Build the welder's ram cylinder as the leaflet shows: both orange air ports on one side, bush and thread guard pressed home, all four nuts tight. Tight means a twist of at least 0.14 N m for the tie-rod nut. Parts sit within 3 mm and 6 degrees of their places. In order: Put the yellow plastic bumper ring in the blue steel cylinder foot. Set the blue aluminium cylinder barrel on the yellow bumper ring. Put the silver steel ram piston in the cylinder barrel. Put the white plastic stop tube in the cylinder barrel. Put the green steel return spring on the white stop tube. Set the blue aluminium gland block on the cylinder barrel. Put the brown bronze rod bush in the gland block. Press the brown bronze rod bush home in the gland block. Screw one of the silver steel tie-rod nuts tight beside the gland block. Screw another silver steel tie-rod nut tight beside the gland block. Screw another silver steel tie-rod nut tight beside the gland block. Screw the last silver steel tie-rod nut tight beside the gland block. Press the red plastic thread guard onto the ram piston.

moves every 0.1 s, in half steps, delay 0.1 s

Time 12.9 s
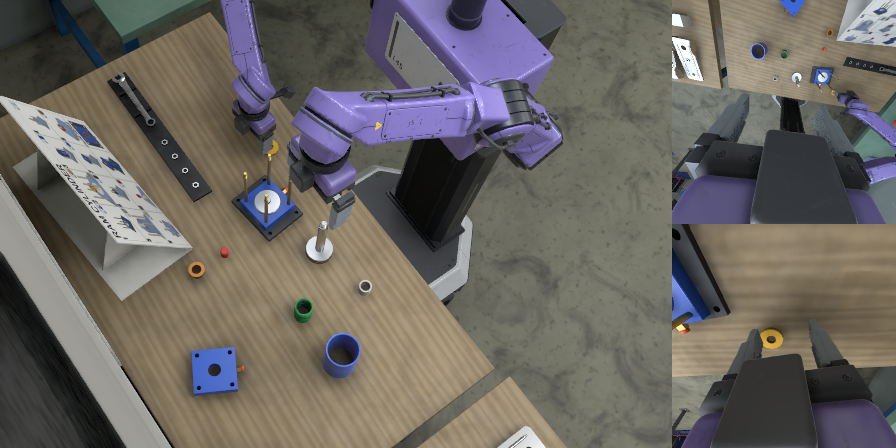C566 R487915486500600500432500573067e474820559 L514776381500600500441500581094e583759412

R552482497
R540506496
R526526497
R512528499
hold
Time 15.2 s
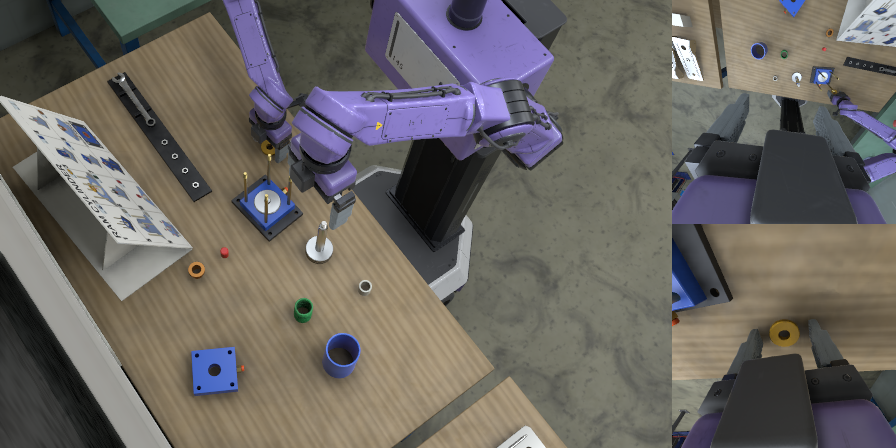C566 R495924485500600500432500573056e473825553 L514776381500600500441500581094e582759412

R500500500500500500460
R500500500500500500490
R500500500500500500490
R500500500500500500490
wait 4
R500476500e501492512
R500450500e503480522
R500416500e506470530
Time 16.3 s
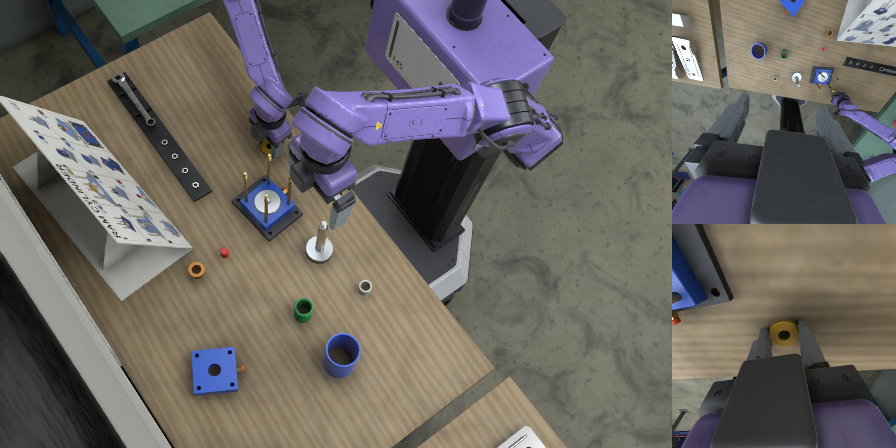C566 R494921485500600500432500573040e473824555 L514776381500600500441500581094e582759412

R500396498
R502384492
R501380486
R501380476e504450500
R502382466
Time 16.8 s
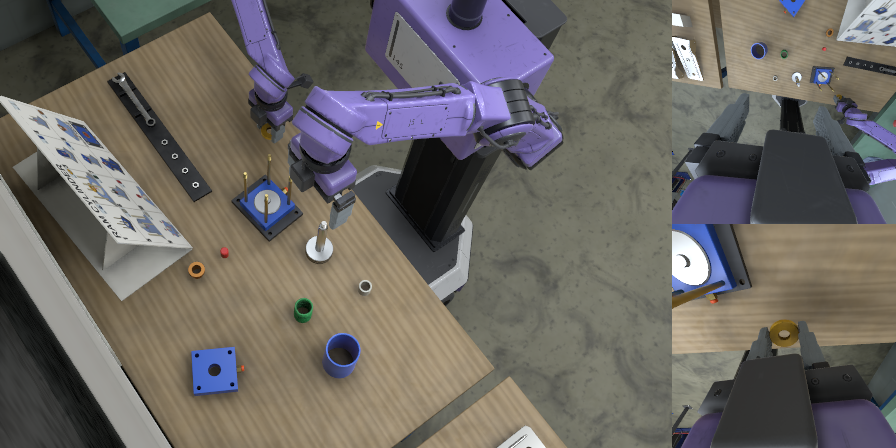C566 R494898483500600499432500573040e475814559 L514776381500600500441500581094e582759412

R503386448
R502394428
R504408402e491446407
R505426382e494454386
R505444368e499466372
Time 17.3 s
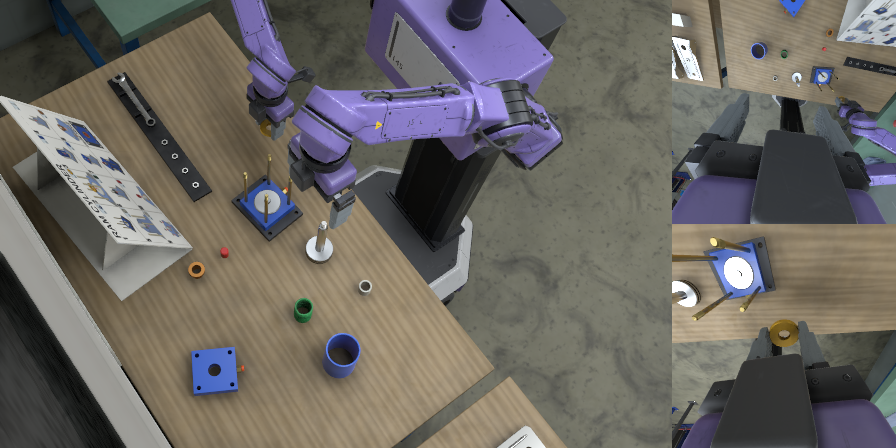C566 R494877468500600500432500573040e473803546 L514776381500600500441500581094e582759412

R503462368e505478376
R504494386
R503528414
R503566448
R499592474e496550464
